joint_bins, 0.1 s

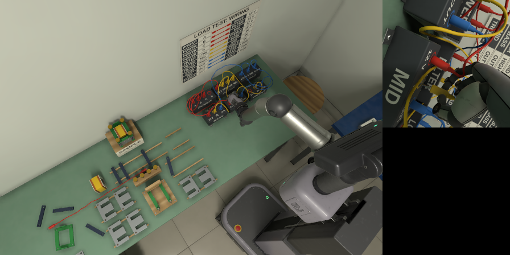R joints 111 -8 -2 96 38 56 -75, 588 -238 77, 33 -82 -47, 94 35 5, 2, tips 15 28 90, 17 47 92, 6 38 53, -8 36 47. Torso joints 798. Base. Camera 223 450 1329, 29 -28 -92, -68 -73 1

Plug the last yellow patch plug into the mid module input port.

126 128 128 127 128 129 128 0 128 128 128 128 128 128 128 128 128 128 128 128 128 128 128 128
